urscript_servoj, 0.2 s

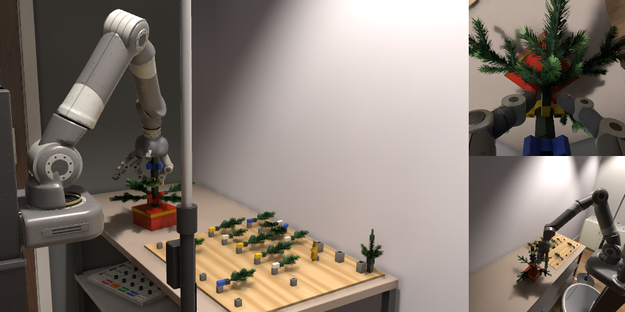R joints 0 28 46 114 -31 36 -101, 464 376 952, 10 28 -96, -86 51 6, 26, tips 0 -26 176, 30 123 158, 0 23 178, -30 123 159. Torso joints 738. Base. Camera -204 -1408 1436, 48 85 -21, 87 -49 1
servoj([-0.0015, 0.4947, 0.8019, 1.9967, -0.5431, 0.6362, -1.7675])
rq_move(212)
set_thumb([0.000, -0.026, 0.176])
set_index([0.030, 0.123, 0.158])
set_middle([0.000, 0.023, 0.178])
set_ring([-0.030, 0.123, 0.159])
set_torso([0.738])
set_base([0.000, 0.000, 0.0000])

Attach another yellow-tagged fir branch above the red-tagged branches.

servoj([0.0875, 0.4319, 0.8696, 2.0248, -0.4885, 0.6722, -1.8248])
set_index([0.030, 0.124, 0.157])
set_middle([0.000, 0.024, 0.178])
set_ring([-0.030, 0.125, 0.157])
set_base([0.000, 0.000, 0.0001])
